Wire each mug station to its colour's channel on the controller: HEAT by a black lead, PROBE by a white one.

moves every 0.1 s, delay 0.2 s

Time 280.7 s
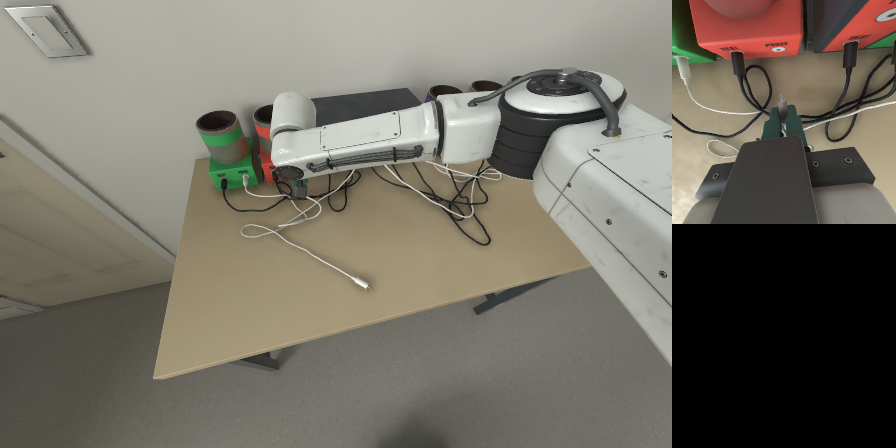C554 R474611365491594532596500526011e555538309 E486554

R497505514
R499501505
hold
hold
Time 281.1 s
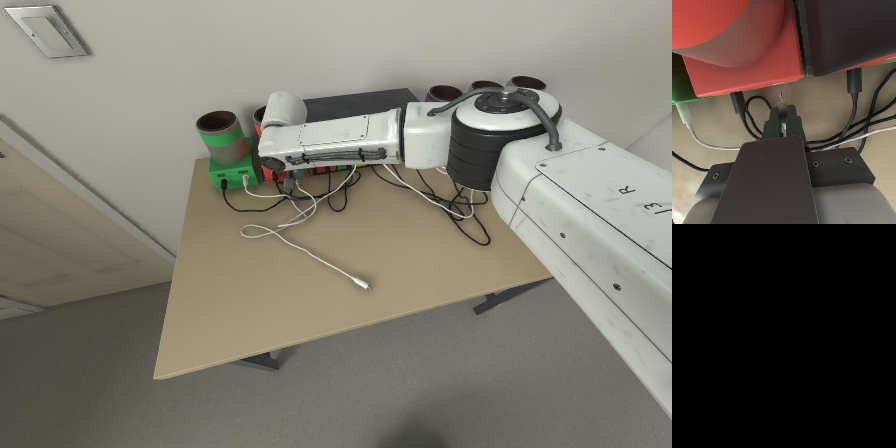C554 R472614373493594532598500522011e547541308 E486554

hold
R500499503501500500500
R499499506502500500500
R498500506
R498500505
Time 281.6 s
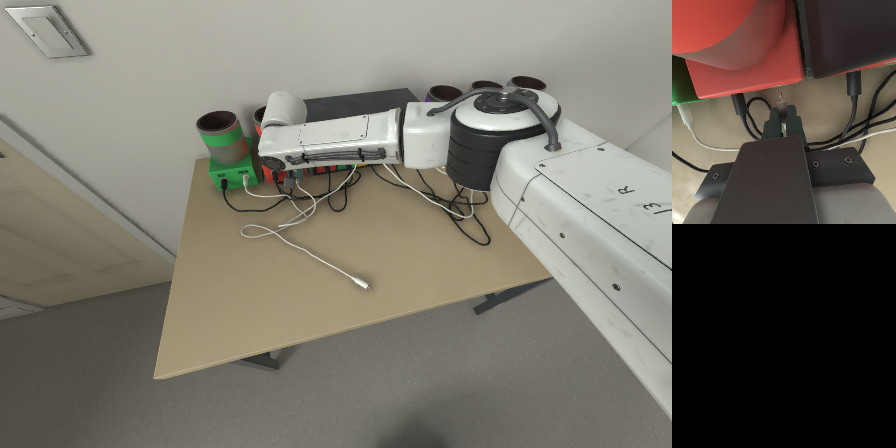C554 R472614374493594534598500522011e547541308 E486554

R498500505
R498499505
R498499506
R498499508
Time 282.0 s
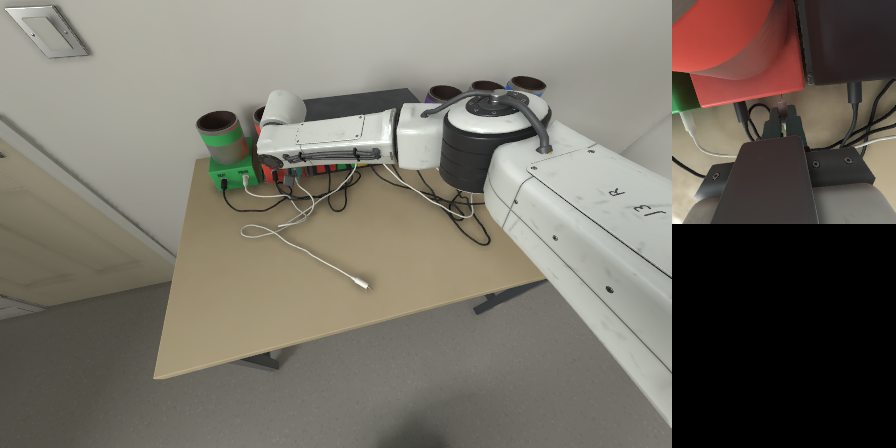C554 R471614376493594534598500522011e545541308 E486554

R498499510501500501500
R498499510
R497499512
R497499512
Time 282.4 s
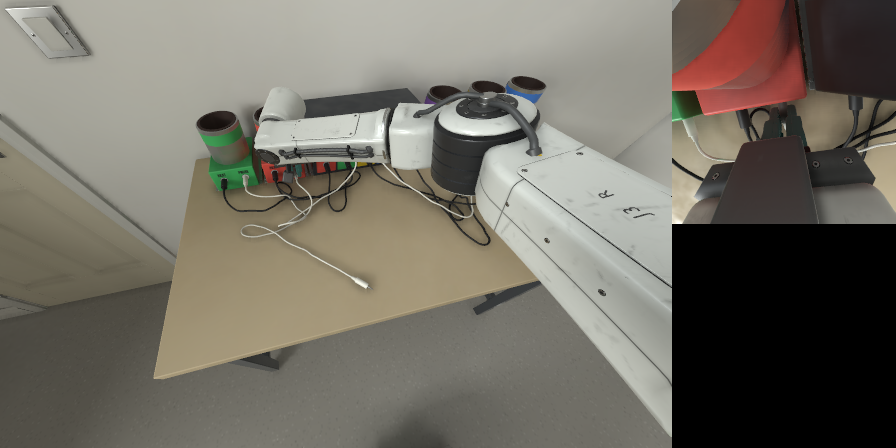C554 R471614379493594533598500522011e542542308 E486554

hold
hold
hold
hold
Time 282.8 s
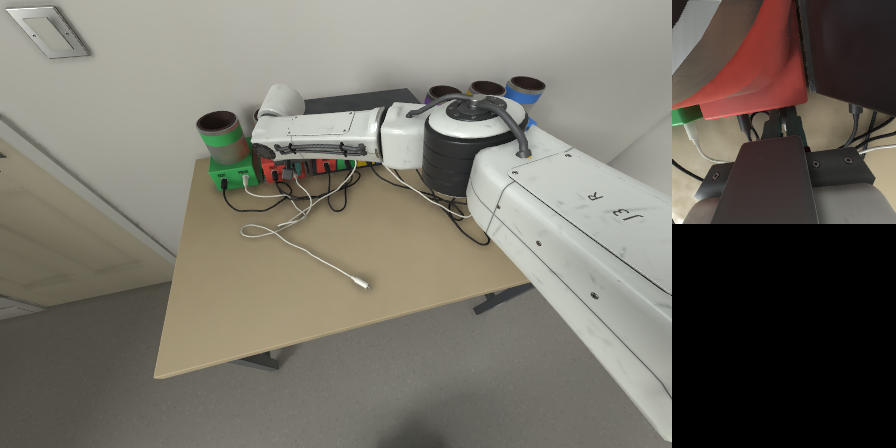C554 R470615379493595531598500522011e539542308 E486554

R499499507
R499499504e505497502
hold
R499499504
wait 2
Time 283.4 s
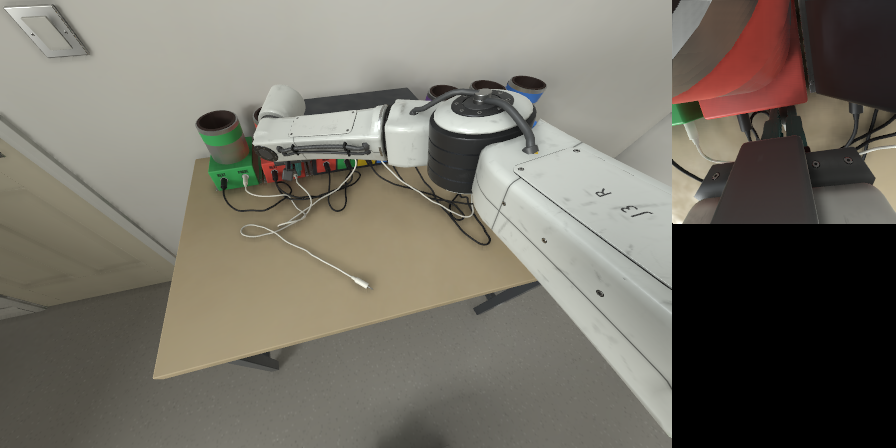C554 R470614379493594533598500522011e541541308 E486554

R500499502
R500499499502500501512
hold
hold
hold
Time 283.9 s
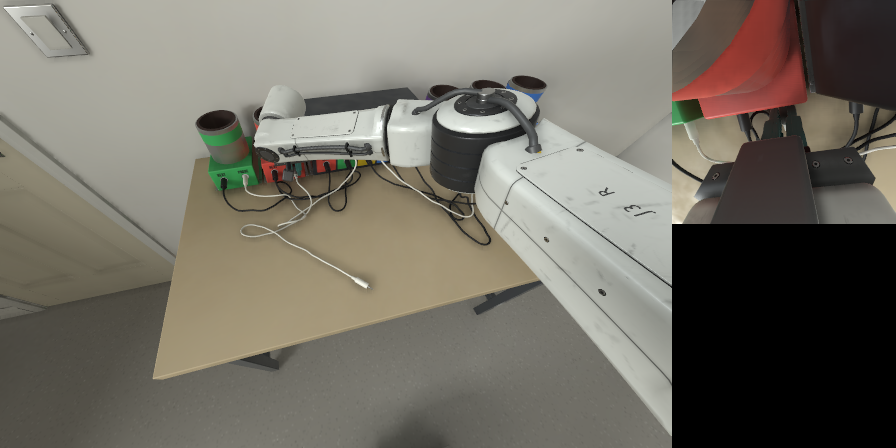C554 R471614379492594534598500522011e542541308 E486554

hold
hold
R501498499
R503490493
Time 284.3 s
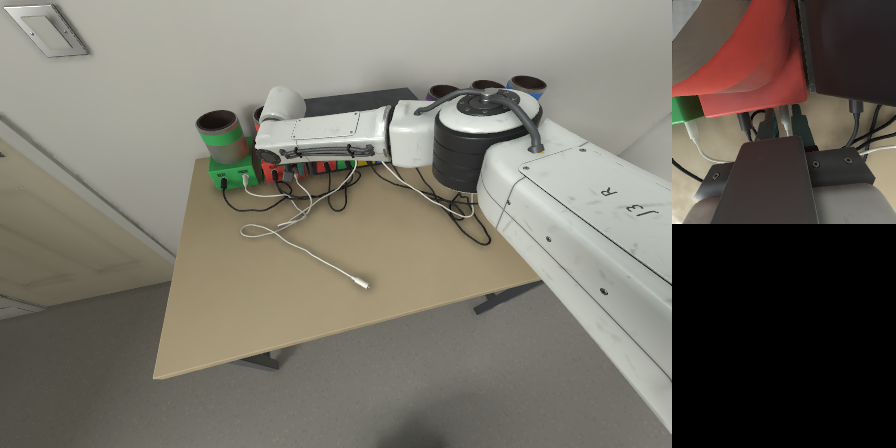C554 R470614379492594534598500522023e543541308 E486554

R505480485500499500500
R511476474500494499500
R516477465500487499500e545482502
R519485463500478500500e549483500
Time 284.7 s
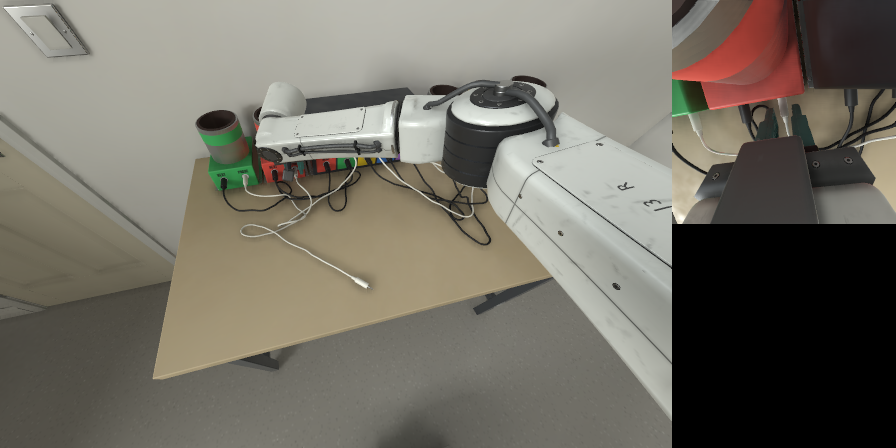C554 R472609374491593535597500524023e551537309 E486554

R518495466499470500500
R516501471499466500500
R513502476500464500500
R512500479500464501500e528495495
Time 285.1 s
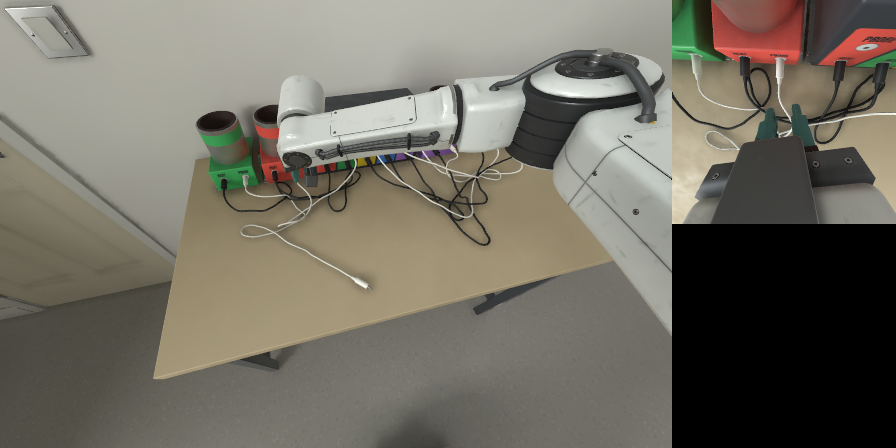C554 R479604360481593530584499555023e569533308 E486554

R511501481499465500500e522494495
R511500482500465500500e519495495
R510500481500464500500e515497496
R510501481500464500500e513499496
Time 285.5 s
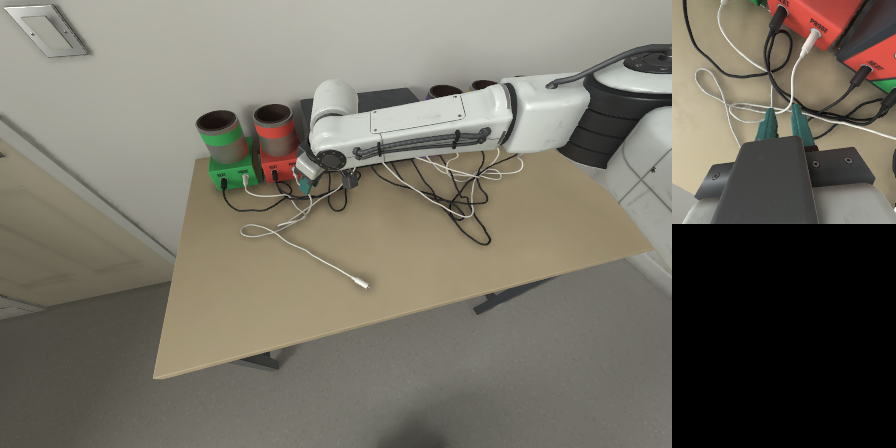C554 R484604352468593517546500589023e580531306 E486554

R510501481499464500500e509501497
R510499482499465501500e506503498
R510500482500465500500e503505499
R510501482500464500500e499507500
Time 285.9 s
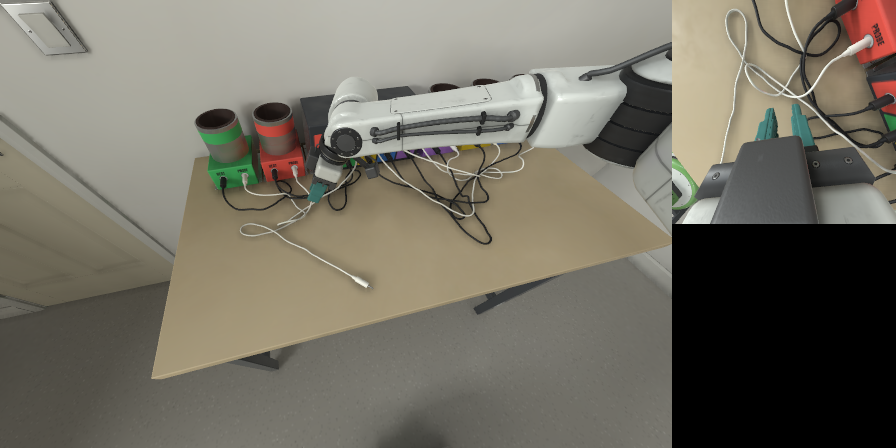C554 R488604344463593499497500600023e584530304 E486554

R510500482500464500500e496506501
R510500482499464500500e496502501
R510501481499464500500e493504502
R510499482500465500500e493502502
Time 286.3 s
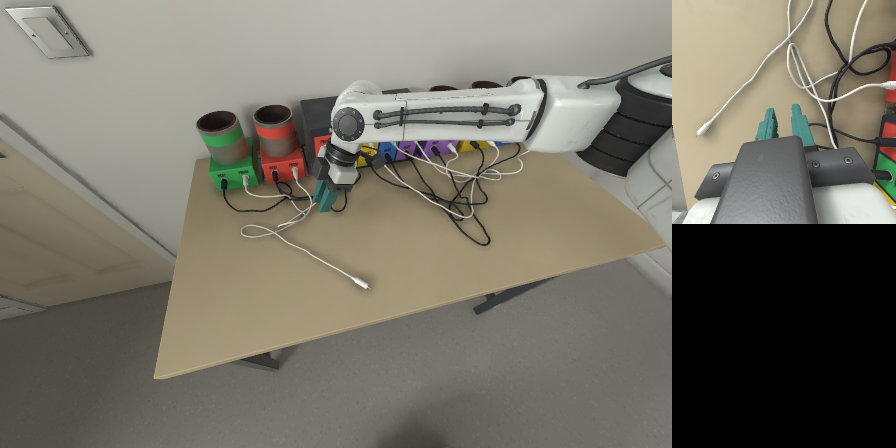C554 R492605336468593481448500586023e583534304 E486554

R510500481500465500500e493500502
R511501481499464500500e490500503
R511500482499464500500e489502503
R510500482500465500500e489501503
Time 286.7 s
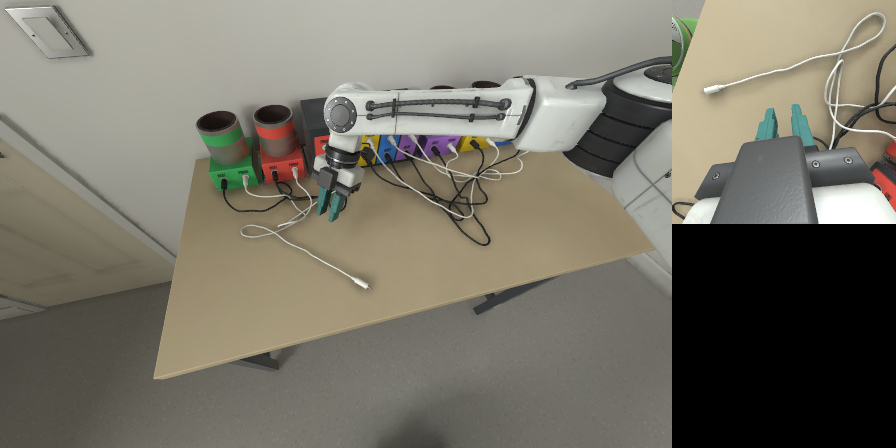C554 R496605328481593467413500549023e580534305 E486554

R510501481500465500500e492500502
R510500481499465500500e492498502
R510500482499465500500e492498502
R511500482500465500500e493495502
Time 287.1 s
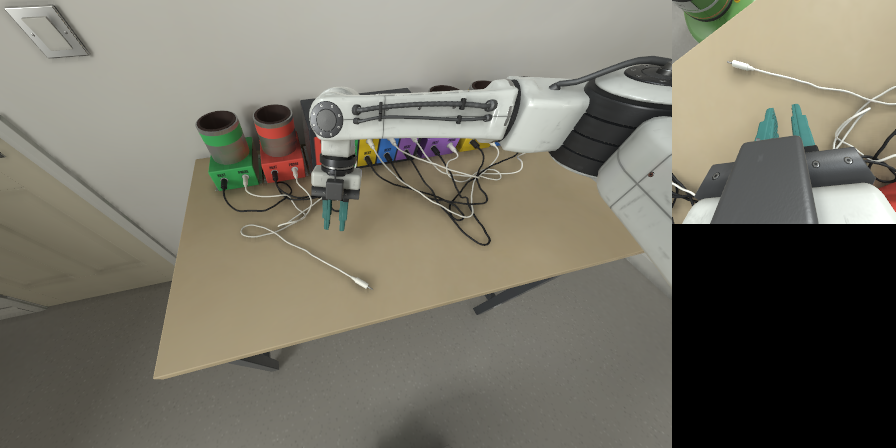C554 R501605321500592462400500500023e576534306 E486554

R511500481500465500500e495496501
R512500478500465499500e497495501
R513501475499465499500e497496501
R516502471499468499500
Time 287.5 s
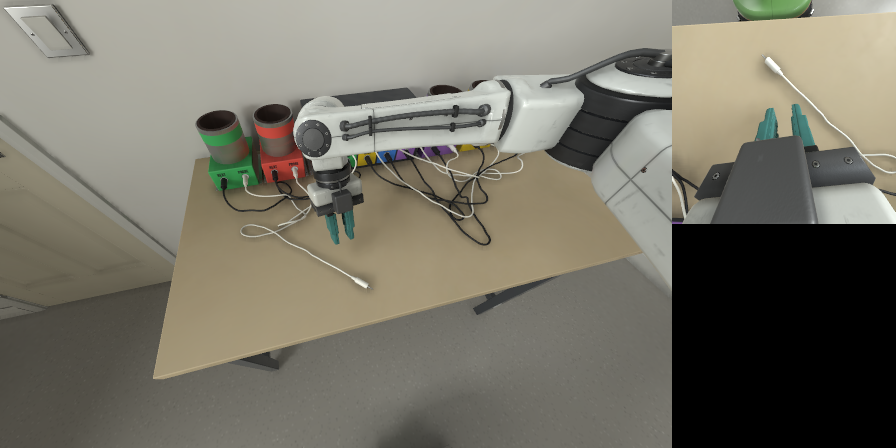C554 R505606313518592466413500451023e574533307 E486554

R518501469500473500500
R516507472500482500500
R511510480499491500500
R506507489499497500500
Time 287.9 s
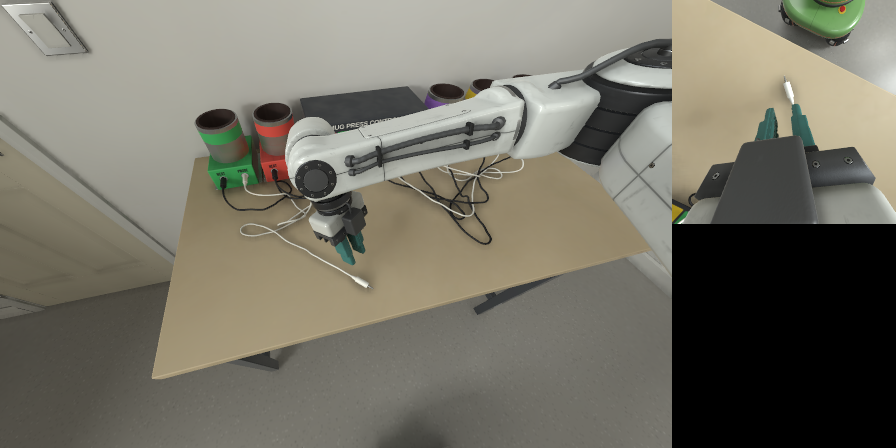C554 R512605301532592477441500419023e577531306 E486554

hold
hold
hold
hold
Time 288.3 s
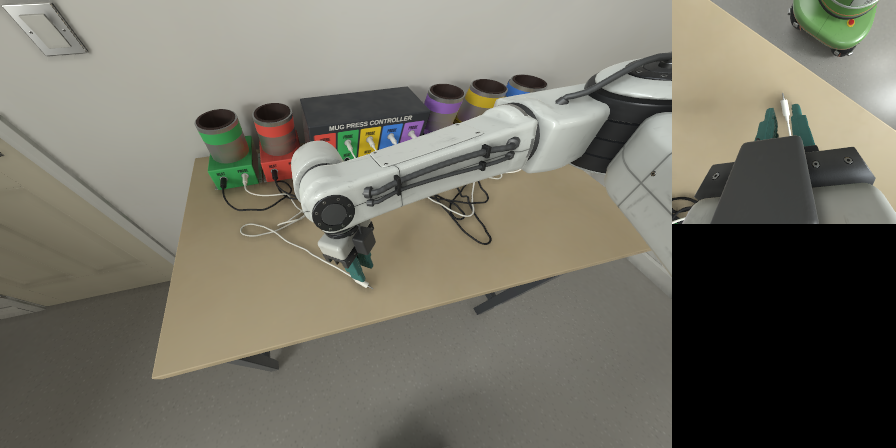C554 R514608297533592478445500416023e578533306 E486554

R500510500501500500500
R500520500e498508500
R500527500501500501500
R500526500
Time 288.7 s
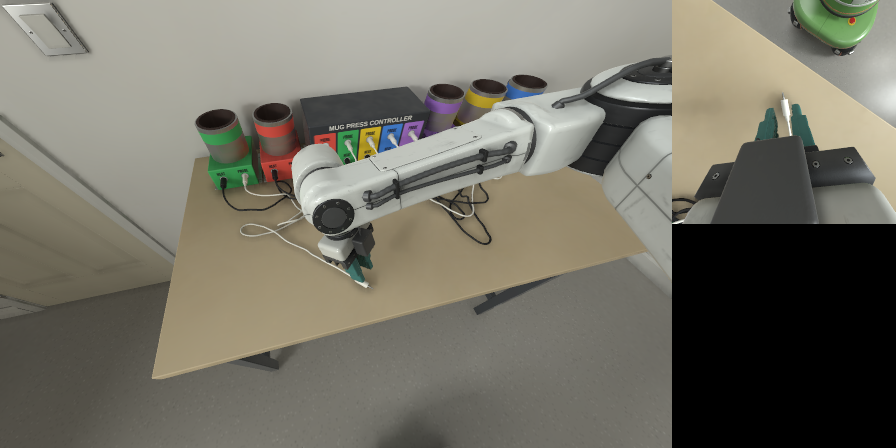C554 R514612297533592479445500416023e577535306 E486554

R501522500
R500515500
R500508500
hold
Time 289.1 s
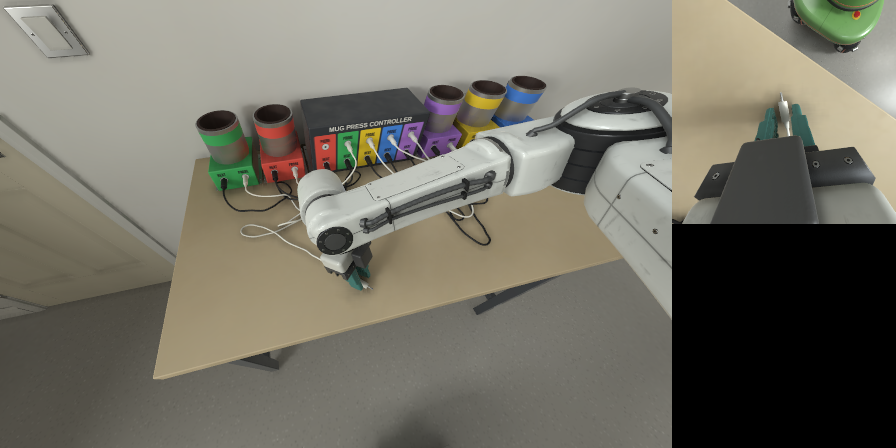C554 R514622297532593479445500416023e577541305 E486554

hold
R500499499500500500477
hold
hold
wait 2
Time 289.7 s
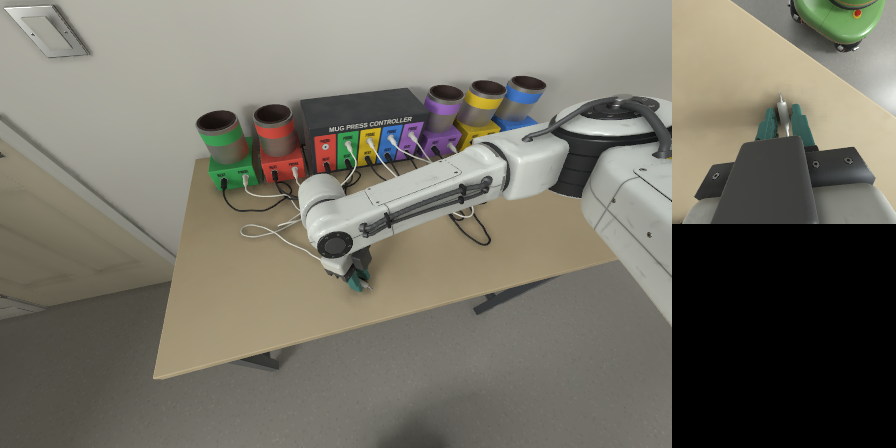C554 R514623297532593479445500416023e577541305 E486554

hold
hold
hold
hold
